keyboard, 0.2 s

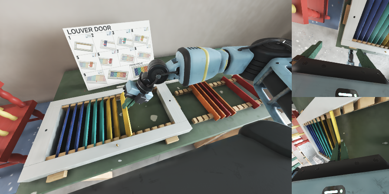R -90 363 246, -62 76 -18, 73 65 21, 5. L -396 230 30, 0 100 0, 96 0 28, 110. Base. Camera 1258, 0 77 63, 100 0 0

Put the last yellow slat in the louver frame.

R> a4 f4 s1 x5
